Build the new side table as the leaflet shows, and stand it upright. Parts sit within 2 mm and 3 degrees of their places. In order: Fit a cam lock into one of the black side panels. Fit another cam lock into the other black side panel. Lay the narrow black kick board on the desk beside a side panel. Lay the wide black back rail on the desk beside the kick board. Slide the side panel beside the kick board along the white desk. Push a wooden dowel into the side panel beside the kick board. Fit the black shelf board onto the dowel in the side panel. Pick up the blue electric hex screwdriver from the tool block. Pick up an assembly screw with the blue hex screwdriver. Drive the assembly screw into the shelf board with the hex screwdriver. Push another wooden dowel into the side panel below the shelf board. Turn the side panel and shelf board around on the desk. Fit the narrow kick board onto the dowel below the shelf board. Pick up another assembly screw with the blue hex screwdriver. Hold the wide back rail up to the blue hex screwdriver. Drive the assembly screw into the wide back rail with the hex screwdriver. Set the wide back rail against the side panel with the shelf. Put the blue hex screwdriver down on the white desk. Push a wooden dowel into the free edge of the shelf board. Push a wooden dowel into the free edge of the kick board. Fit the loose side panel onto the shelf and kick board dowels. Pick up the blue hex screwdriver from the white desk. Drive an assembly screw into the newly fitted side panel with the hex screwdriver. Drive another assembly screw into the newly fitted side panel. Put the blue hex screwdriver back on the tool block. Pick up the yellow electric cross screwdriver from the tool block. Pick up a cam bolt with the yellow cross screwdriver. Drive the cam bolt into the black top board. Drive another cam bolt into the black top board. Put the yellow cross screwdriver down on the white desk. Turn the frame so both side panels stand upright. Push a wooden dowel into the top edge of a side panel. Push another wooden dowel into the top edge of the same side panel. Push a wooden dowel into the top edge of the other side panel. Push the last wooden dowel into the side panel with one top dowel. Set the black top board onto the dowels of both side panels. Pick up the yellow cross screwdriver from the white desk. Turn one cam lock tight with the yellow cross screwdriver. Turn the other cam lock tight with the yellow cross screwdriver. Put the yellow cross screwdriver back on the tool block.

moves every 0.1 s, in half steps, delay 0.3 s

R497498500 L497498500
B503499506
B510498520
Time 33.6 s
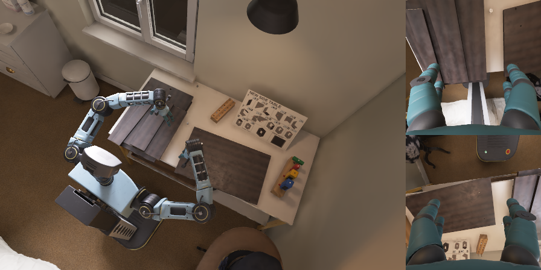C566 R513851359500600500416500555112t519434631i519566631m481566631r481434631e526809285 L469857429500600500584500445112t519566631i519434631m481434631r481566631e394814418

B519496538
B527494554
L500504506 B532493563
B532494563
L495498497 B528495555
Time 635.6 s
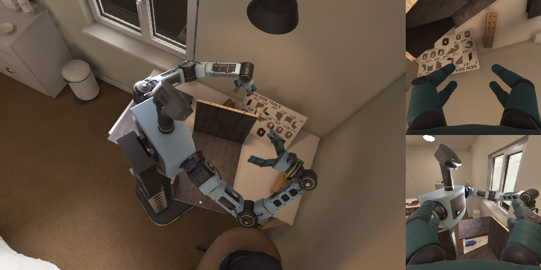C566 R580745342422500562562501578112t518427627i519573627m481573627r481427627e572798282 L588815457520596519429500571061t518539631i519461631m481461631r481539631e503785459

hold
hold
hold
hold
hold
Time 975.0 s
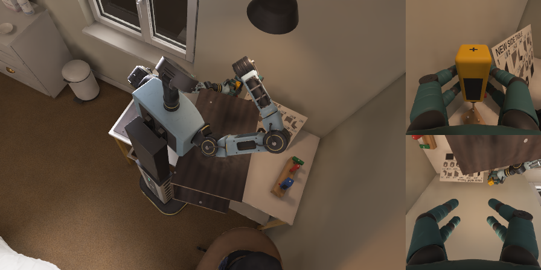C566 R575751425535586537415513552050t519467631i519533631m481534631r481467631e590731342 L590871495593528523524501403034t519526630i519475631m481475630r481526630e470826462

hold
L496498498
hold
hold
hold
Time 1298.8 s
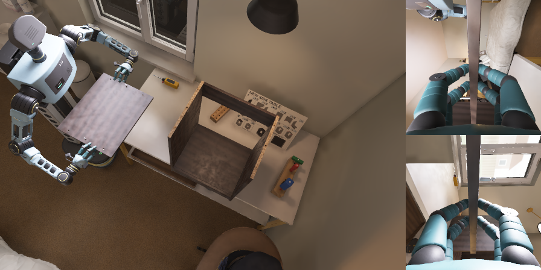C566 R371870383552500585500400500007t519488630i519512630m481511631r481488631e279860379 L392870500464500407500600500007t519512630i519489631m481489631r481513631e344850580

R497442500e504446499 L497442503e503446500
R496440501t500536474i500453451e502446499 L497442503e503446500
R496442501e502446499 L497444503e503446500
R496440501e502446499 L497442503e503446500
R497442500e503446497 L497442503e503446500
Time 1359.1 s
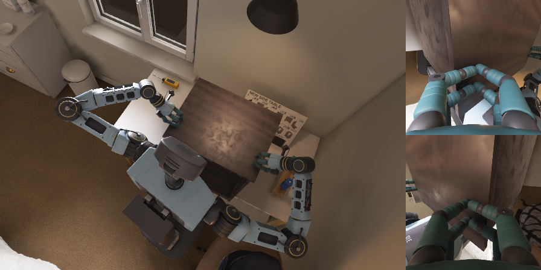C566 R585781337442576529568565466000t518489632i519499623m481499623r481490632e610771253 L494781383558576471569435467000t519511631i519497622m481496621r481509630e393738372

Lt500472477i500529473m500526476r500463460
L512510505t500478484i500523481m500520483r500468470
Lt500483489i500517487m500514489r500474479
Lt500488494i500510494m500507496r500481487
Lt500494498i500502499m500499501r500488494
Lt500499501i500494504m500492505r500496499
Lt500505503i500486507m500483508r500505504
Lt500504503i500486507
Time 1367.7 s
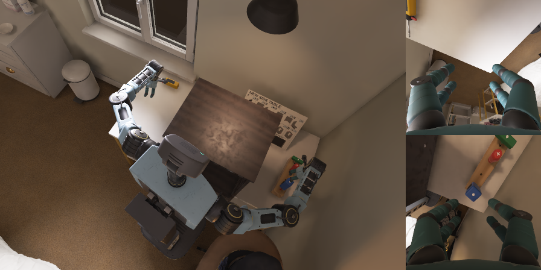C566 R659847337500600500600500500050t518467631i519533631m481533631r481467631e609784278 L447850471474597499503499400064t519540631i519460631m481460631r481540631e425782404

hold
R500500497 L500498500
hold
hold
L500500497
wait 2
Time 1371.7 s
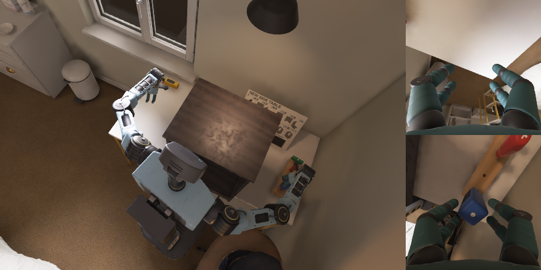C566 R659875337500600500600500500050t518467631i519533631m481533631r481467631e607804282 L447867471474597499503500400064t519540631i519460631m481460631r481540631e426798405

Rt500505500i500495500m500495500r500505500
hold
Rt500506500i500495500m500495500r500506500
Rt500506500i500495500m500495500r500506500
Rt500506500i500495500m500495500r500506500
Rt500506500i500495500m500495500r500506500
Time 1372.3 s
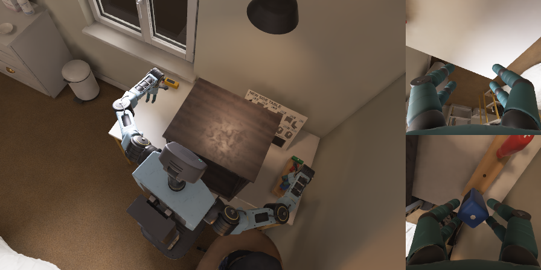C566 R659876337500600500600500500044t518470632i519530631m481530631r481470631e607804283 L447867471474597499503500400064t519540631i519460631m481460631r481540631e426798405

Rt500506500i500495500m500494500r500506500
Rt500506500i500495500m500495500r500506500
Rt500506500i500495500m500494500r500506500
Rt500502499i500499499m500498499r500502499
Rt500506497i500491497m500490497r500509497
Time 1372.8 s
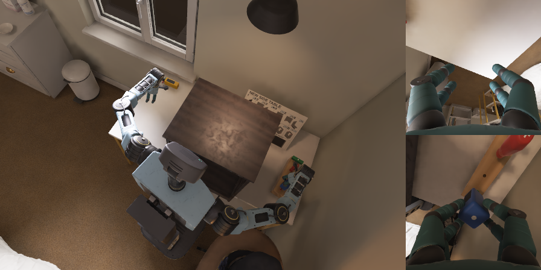C566 R659876337500600500600500500028t518479632i519523631m481523631r481478631e607804283 L447867471474597499503500400064t519540631i519460631m481460631r481540631e426798405

Rt500511495i500484494m500482493r500516493
Rt500514495i500479493m500478492r500520492
Ri500481493
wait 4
R497496497
hold
hold
hold
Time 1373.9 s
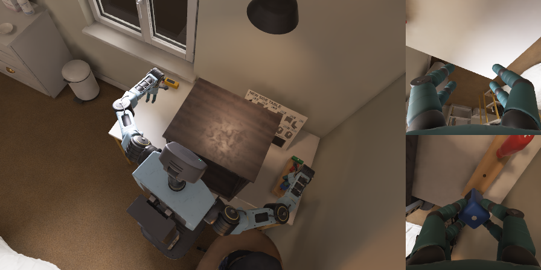C566 R659877337500600500600500500020t519483631i519520630m481520631r481482631e607804283 L447867471474597499503500400064t519540631i519460631m481460631r481540631e426798405

R497496497500512500500
R497496497500528500500
R497496497500554500500
R499494496500576500500
R499494496500594500500
R499494496500606500500
R497496497500612500500
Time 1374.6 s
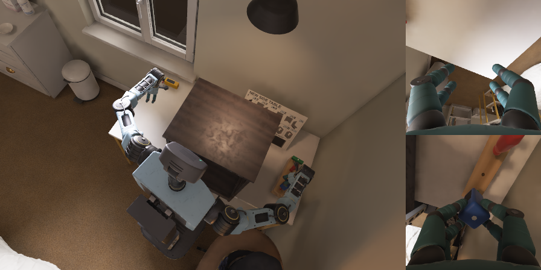C566 R659876337500600500599500487020t519483631i519520630m481520631r481482631e607804282 L447867471474597499503500400064t519540631i519460631m481460631r481540631e426798405

R497496497500614500500
R496498495500604500500e501500504
R497498497500592500500
R497498497500572500500
R499498496500552500500
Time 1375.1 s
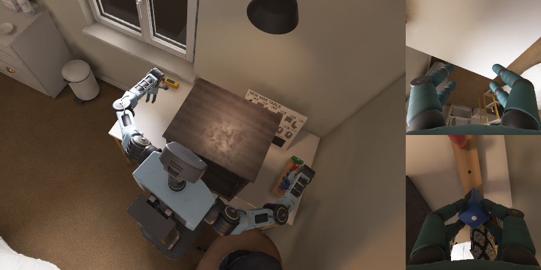C566 R659876336500600500565500424020t519483631i519520630m481520631r481482631e606806282 L447867471474597499503500400064t519540631i519460631m481460631r481540631e426798405

R497498497500530500500
hold
R497496497
hold
hold
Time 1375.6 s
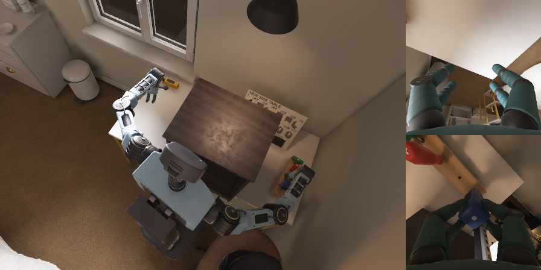C566 R659877336500600500521500402020t519483631i519520630m481520631r481482631e606806282 L447867471474597499503500400064t519540631i519460631m481460631r481540631e426798405

hold
Rt500509497i500486495m500485495r500514495
Rt500503499i500495499m500495499r500505499
Rt500499500i500501500m500501500r500499500
Rt500497500i500503500m500503500r500497500
Rt500495500i500505500m500505500r500495500
Rt500484500i500514500m500514500r500486500
Ri500514500
Rt499491500i500507500m500507500r500491500
Rt499498500i500501500m500501500r500497500
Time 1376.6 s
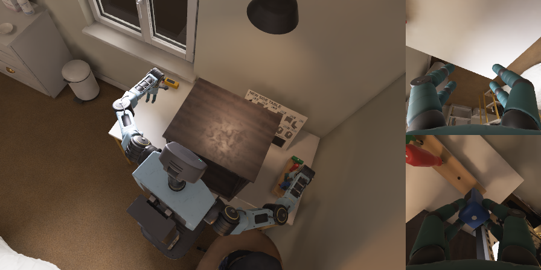C566 R659876336500600500519500402027t519480631i519523631m481524631r481479631e606806282 L447867471474597499503500400064t519540631i519460631m481460631r481540631e426798405

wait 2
R497498497
R497496497
R497490497
R499482498
R499466498
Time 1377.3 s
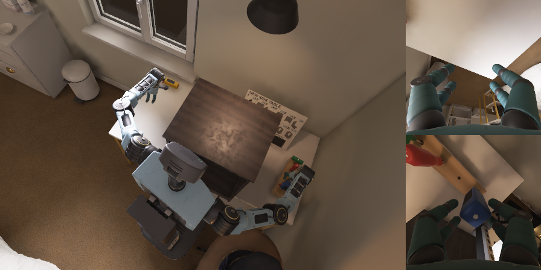C566 R659876336500600500519500402051t518467631i519533631m481534632r481467631e606806282 L447867471474597499503500400064t519540631i519460631m481460631r481540631e426798405

R499452498
R497440497
R497436497
R499450496
hold
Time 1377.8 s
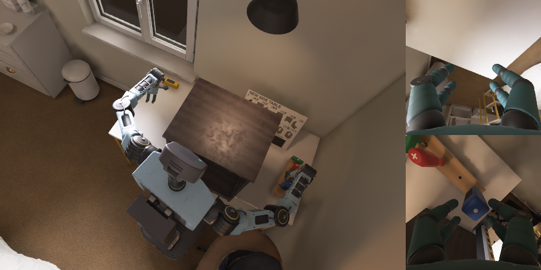C566 R659872336500600500519500402051t518467631i519533631m481533632r481467631e607805281 L447867471474597499503500400064t519540631i519460631m481460631r481540631e426798405

hold
R499498498
hold
hold
hold
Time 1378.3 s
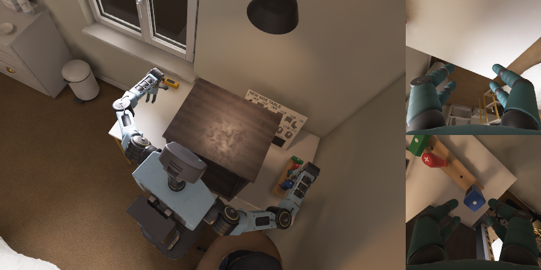C566 R659863336500600500519500402050t518467631i519533631m481533632r481467631e608802278 L447867471474597499503500400064t519540631i519460631m481460631r481540631e426798405

hold
hold
R499500498
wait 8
B500502498
B499508493
B497517484
B495527475
B495537466
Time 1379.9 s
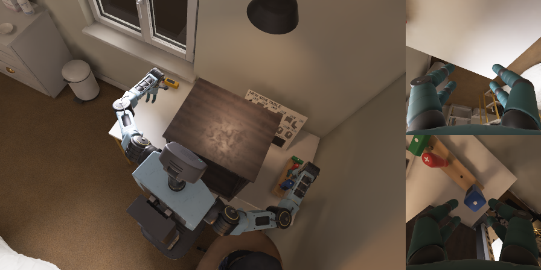C566 R659863336500600500519500402050t518467631i519533631m481533632r481467631e608802279 L447867471474597499503500400064t519540631i519460631m481460631r481540631e426798405

L491502502499500498500 B494546458
B493553451
B492559446
B493563442
B493566439
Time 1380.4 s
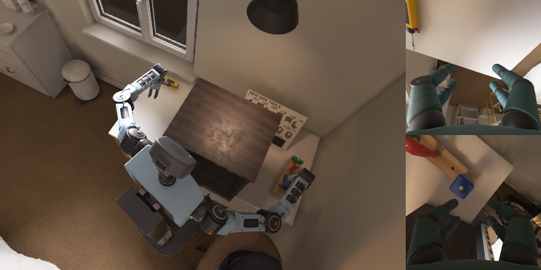C566 R649863327500600500509500400050t518467631i519533631m481533632r481467631e593802275 L451867482474597502493500400064t519540631i519460631m481460631r481540631e424798418

B492567438
B492567439
B492564441
B493561444
B493555449
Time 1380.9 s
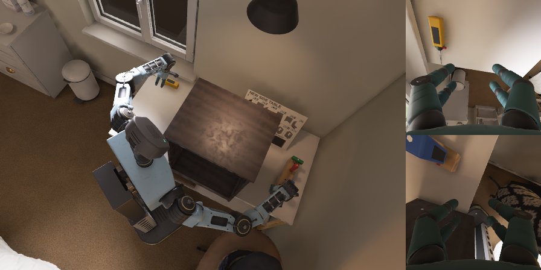C566 R626863311500600500489500401050t518467631i519533631m481533632r481467631e560802272 L464867504475597507473500404064t519540631i519460631m481460631r481540631e424798447

B494549455
B494541462
B495532470
B497522479
B498512489
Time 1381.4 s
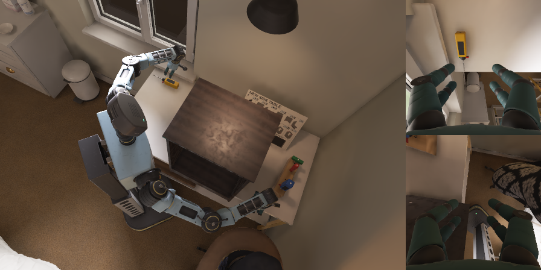C566 R601863302500600500470500405050t518467631i519533631m481533632r481467631e529802276 L479868522477597511455499411064t519540631i519460631m481460631r481540631e429798473

hold
hold
hold
hold
hold
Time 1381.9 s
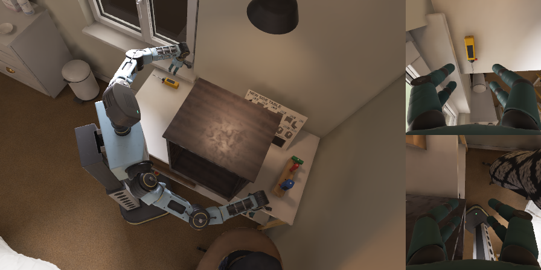C566 R592863300500600500464500407050t518467631i519533631m481533632r481467631e519802278 L485867527478597513449499414064t519540631i519460631m481460631r481540631e432798482

hold
R497504500e502506506 L497506500e504508499
R499516498e502516506 L497516497e504518499
R497532497e502532506 L499530496e504534499
R499546498e502544506 L500544497e506546498
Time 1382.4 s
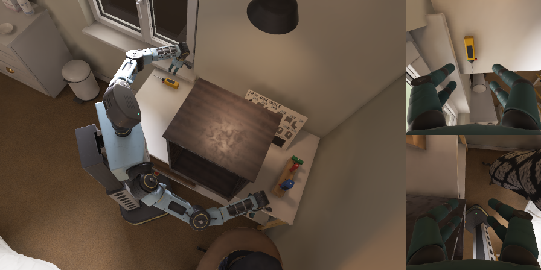C566 R592863300500600500464500407050t518467631i519533631m481533632r481467631e519802278 L485867527478597513449499414064t519540631i519460631m481460631r481540631e432798482

R497558500e502554506 L499558498e507556496
R497564500e502558506 L497564500e507560496
R497560500e502558506 L497560500e506560498
R497556497e501556504 L499556498e504558499
R497554497e503556503 L499552498e504556499
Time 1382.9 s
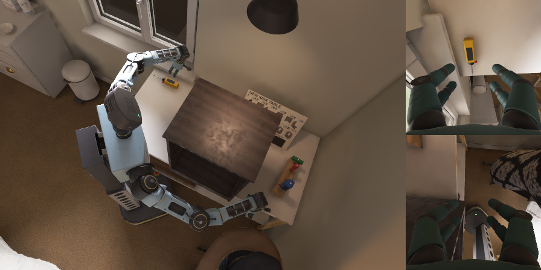C566 R593870299500600500464500407050t518467631i519533631m481533632r481467631e519808278 L485874527478597513449500414064t519540631i519460631m481460631r481540631e432805482

R497558497e502556506 L497556497e504558499
R497556500e502556506 L497554497e504556499
R497554500e502554506 L497554497e506556498
R497550500e503552503 L499550498e504554499
R497550500e503552503 L497550500e504556499
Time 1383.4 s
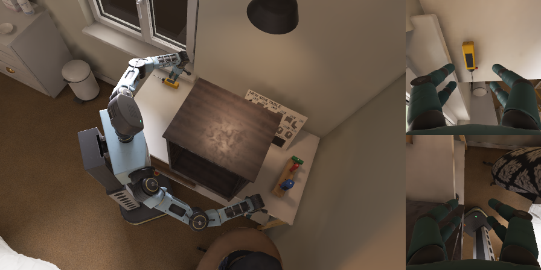C566 R592883299500600500464500407050t518467631i519533631m481533632r481467631e519820278 L485886527478597513449500414064t519540631i519460631m481460631r481540631e432816482

R499550498e503554503 L497550500e504556499
R499554498e502556506 L499554498e504558499
R499554498e502556506 L499554498e504556499
R497554500e501556504 L499554498e504556499
R497552500e503554503 L499552498e504556499
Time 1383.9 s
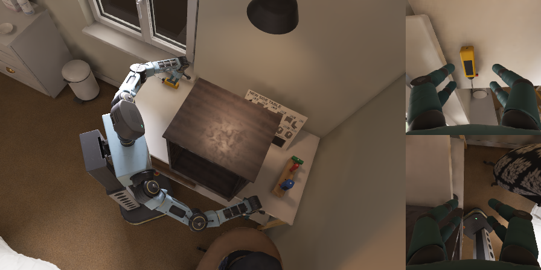C566 R592894300500600500464500407050t518467631i519533631m481533632r481467631e519831278 L485898527478597513449499414064t519540631i519460631m481460631r481540631e432828482

R497546500e501552502 L499546498e503554500
R499534498e503544500 L499534498e501544502
Le500528500
hold
hold
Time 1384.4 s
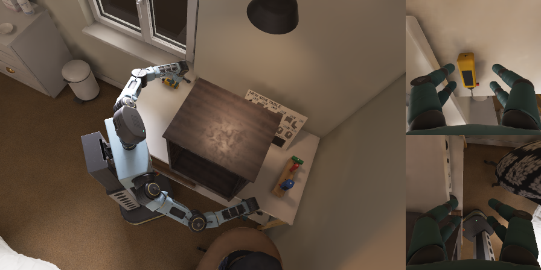C566 R592905300500600500464500407050t518467631i519533631m481533632r481467631e519843278 L485909527478597513449500414064t519540631i519460631m481460631r481540631e432839482

R496502498
hold
hold
hold
L486492509500496500500
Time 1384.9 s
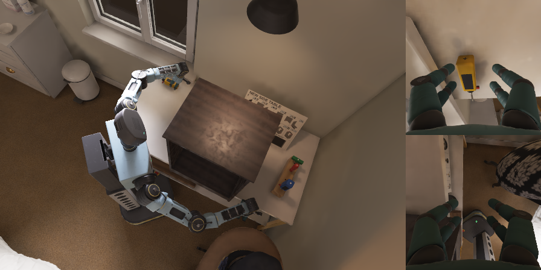C566 R592907299500600500464500407050t518467631i519533631m481533632r481467631e519846278 L485911527478597513449500414064t519540631i519460631m481460631r481540631e432842482

L474484522500492500500
L461476535500488500500
L457474542502486499500
L461486538502488499500
L469504529502490499500
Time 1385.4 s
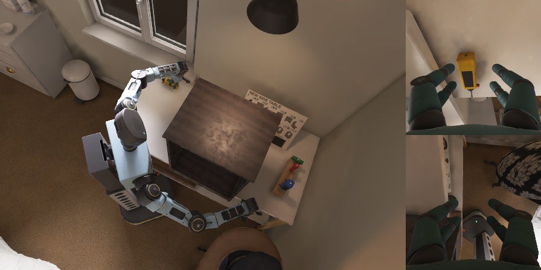C566 R592907299500600500464500407050t518467631i519533631m481533632r481467631e519846278 L484910528477597512451499413064t519540631i519460631m481460631r481540631e432842482

L482522515
L491530505
L497524500
hold
L499504498
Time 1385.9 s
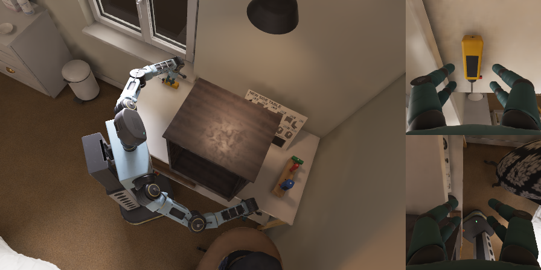C566 R592907299500600500464500407050t518467631i519533631m481533632r481467631e519846278 L477910535477597511458500409064t519540631i519460631m481460631r481540631e430840483

hold
hold
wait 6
L499514498500502500500
L498528501
L498540501500502503500
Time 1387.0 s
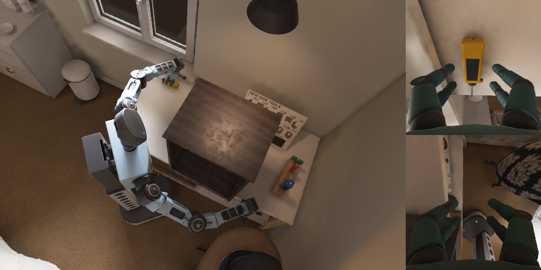C566 R592907299500600500464500407050t518467631i519533631m481533632r481467631e519846278 L477912535477597511458500409064t519540631i519460631m481460631r481540631e431842482

L498540501500502503500
L500536500
L499530498
L499526498
L499522498
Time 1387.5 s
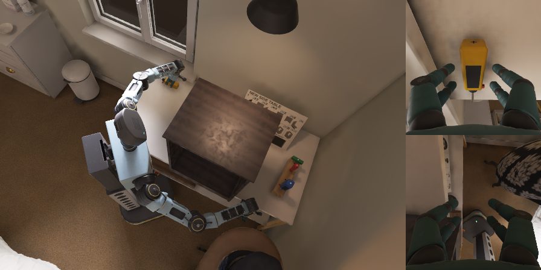C566 R592907299500600500464500407050t518467631i519533631m481533632r481467631e519846278 L477918536476596511457499410064t519540631i519460631m481460631r481540631e434844481

L499516498
hold
hold
hold
hold
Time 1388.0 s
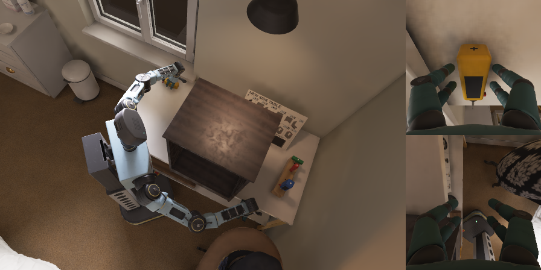C566 R592907299500600500464500407050t518467631i519533631m481533632r481467631e519846278 L477924536476596511457499410064t519540631i519460631m481460631r481540631e437846479

Lt500495500i500505500m500505500r500495500
hold
Lt500495500i500505500m500505500r500495500
Lt500495500i500505500m500505500r500495500
Lt500495500i500505500m500505500r500495500
Lt500495500i500505500m500505500r500495500
Lt500495500i500505500m500505500r500495500
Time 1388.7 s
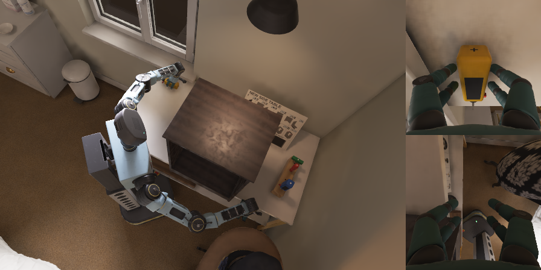C566 R592907299500600500464500407050t518467631i519533631m481533632r481467631e519846278 L477924536476596511457499410055t519536631i519464631m481464631r481536631e437847479

Lt500495500i500505500m500505500r500495500
Lt500494500i500505500m500505500r500495500
Lt500499500i500505500m500505500r500494500
Lt500498499i500501500m500501500r500498499
Lt500482494i500525492m500525492r500475491
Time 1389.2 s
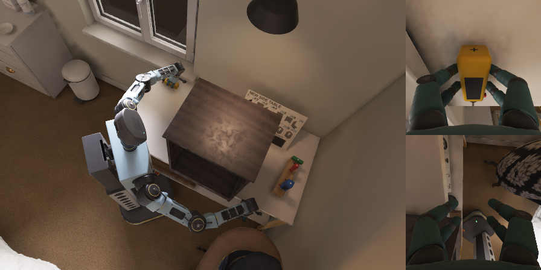C566 R592907299500600500464500407050t518467631i519533631m481533632r481467631e519846278 L477924536476596511457499410041t519528631i519471631m481471631r481529631e437847479

Lt500467485i500545475m500545475r500454474
Lt500459476i500555457m500555458r500445457
Lr500446458
hold
Lt500461478m500554457r500447459
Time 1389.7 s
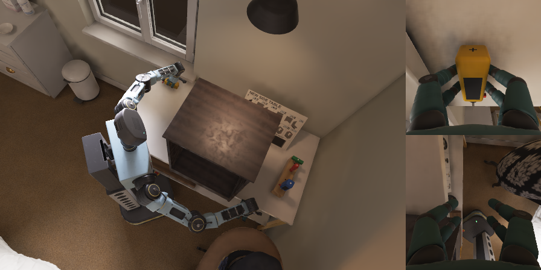C566 R592907299500600500464500407050t518467631i519533631m481533632r481467631e519846278 L477924536476596511457499410035t519525630i519474631m481474631r481525631e437847479

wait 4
L499496498
hold
hold
L497486497
L497476497500502497500
L497464497
L497456497
L497440497
L499428498
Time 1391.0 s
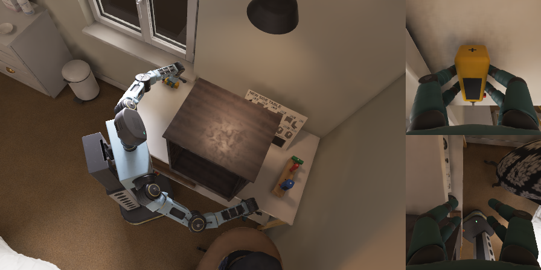C566 R592907300500600500464500407050t518467631i519533631m481533632r481467631e519846278 L477923536476596511456500410034t519524630i519474631m481474631r481525630e436846480

L500424497
L497432497
L497452497
hold
hold
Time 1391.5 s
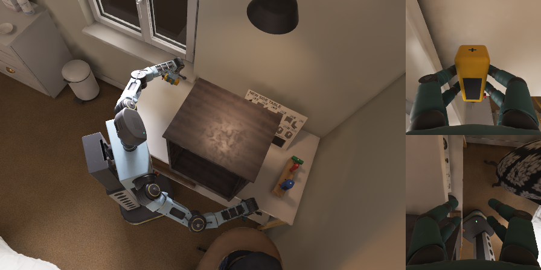C566 R592907300500600500464500407050t518467631i519533631m481533632r481467631e519846278 L477911536477597511456500410034t519524630i519474631m481474631r481525630e431842482

hold
hold
hold
Lt500462479i500555456
hold
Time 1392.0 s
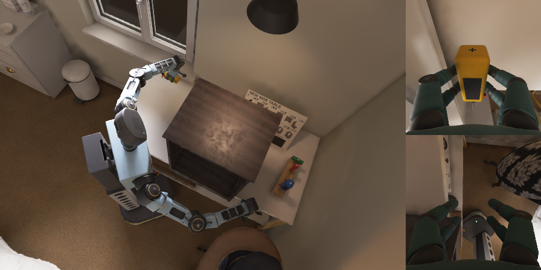C566 R592907300500600500464500407050t518467631i519533631m481533632r481467631e519846278 L477906536477597511456500410034t519524630i519474631m481474631r481525630e429840483

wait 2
R475498492502498499500 L494478490
R447496484504494499500 L489458481
R412494472507490496500 L484438472
R387494464510488497500 L479428465
R367496460510486497500 L471428462
R362496459512484498500 L460428458
R357498460512482498500 L447430456
R354500460513482497500 L436430455
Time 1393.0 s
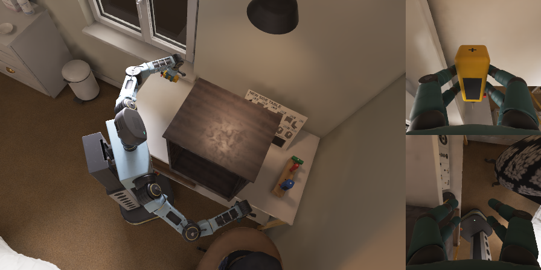C566 R582907296502600503468503405050t518467631i519533631m481533632r481467631e510846264 L475898532477597512456500410034t519524630i519474631m481474631r481525630e423836484

R354504460513482497500 L430430451
R353508459513482497500e437326472 L428430448
R355512457513480497500 L428432448498498501500e428410477
R356516456513480497500 L428432448e429416468
R358522455512478495500 L429434450e432426463
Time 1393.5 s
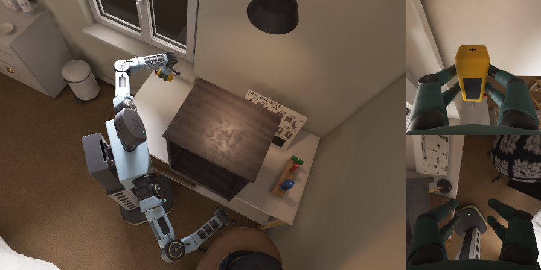C566 R553907288506599510480511403050t518467631i519533631m481533632r481467631e491823244 L465885524478597512456501410034t519524630i519474631m481474631r481525630e408823485

R359528454510476494500 L432436450
R363538455506472492500 L441444458
R370548457500468494500 L453454466
R392558471493464498500 L471470478
R419562484483460501500 L484484487
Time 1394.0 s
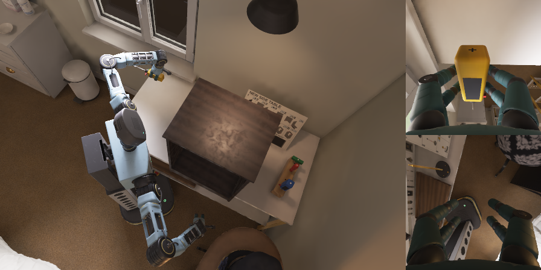C566 R525911280508598519495519402050t518467631i519533631m481533632r481467631e481797244 L451872514478597512456501410034t519524630i519474631m481474631r481525630e394805478

R457554505477462504500
R490540516471468506500
R514522522474476506500
R522510523477482506500 Lt500462480i500555455m500554456
R517502517
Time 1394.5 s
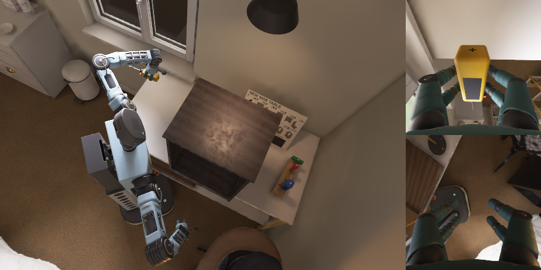C566 R504922275505599515520514403050t518467631i519533631m481533632r481467631e480797244 L445866509477597512456500410034t519524630i519474631m481474631r481525630e388800474

R511500509491494502500
hold
hold
hold
hold
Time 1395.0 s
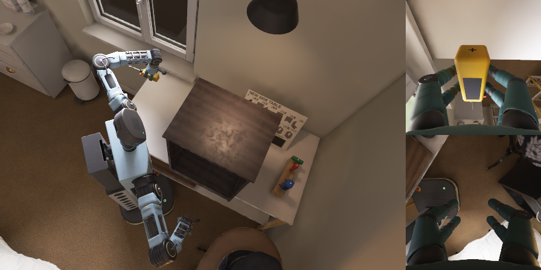C566 R507925279500600501532501405050t518467631i519533631m481533632r481467631e483806242 L445866509477597511456500410034t519524630i519474631m481474631r481525630e388800474

hold
hold
L499496498
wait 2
L500498500501502502500
L509502511505508503500
L527510529512518508500
L552520550522530513500e552536537
L575534565532536520500e578558549
L588550567541538523500e586586550
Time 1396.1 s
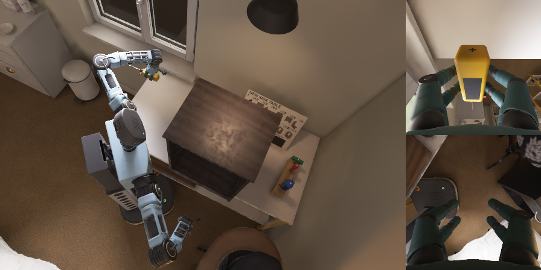C566 R507925279500600500533500405050t518467631i519533631m481533632r481467631e483807242 L446866510476596513454501411034t519524630i519474631m481474631r481525630e389800474

L587564563548532523500e580614540
L568572553549524521500e567632524
R499500498 L539578543551512520500e550640507
L503578534549500519500e529644488
L469578526545490517500e507634474
